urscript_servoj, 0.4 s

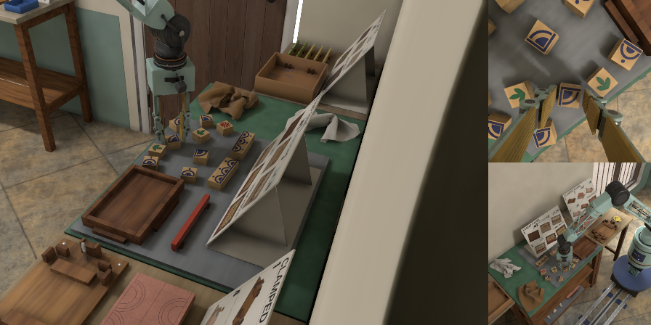R joints 25 42 95 0 44 -68, 774 -353 876, 0 0 -100, -67 74 0, 52. Torso joints 41. Base. Camera -201 -897 1645, 75 24 -61, 35 -93 7
servoj([0.4445, 0.7280, 1.6512, 0.0034, 0.7623, -1.1824])
rq_move(180)
set_torso([0.041])
set_base([0.000, 0.000, 0.0000])

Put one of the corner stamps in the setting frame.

servoj([0.4449, 0.7279, 1.6516, 0.0036, 0.7613, -1.1829])
rq_move(215)
set_base([0.000, 0.000, -0.0001])
